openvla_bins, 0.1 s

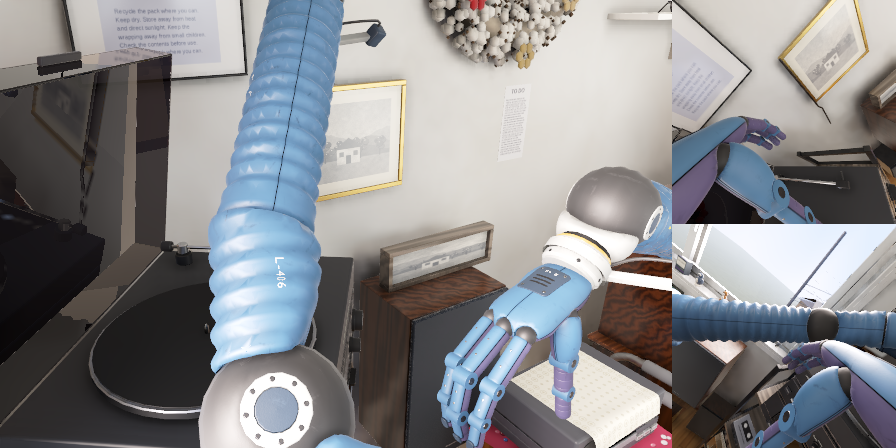R 179 190 506, -15 98 16, -84 -4 -54, 116, tips 15 -27 139, 23 111 142, 6 111 142, -10 112 137. L -65 -118 784, 1 92 38, 50 33 -80, 116, tips 15 27 139, 23 -111 142, 6 -111 142, -10 -112 137. Camera 1741, -1 -92 -38

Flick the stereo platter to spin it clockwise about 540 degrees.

127 128 128 128 128 128 255 128 128 128 128 128 128 128 128 128 128 128 128 127 128 128 128 128 128 255 128 128 128 128 128 128 128 128 128 128 128 128
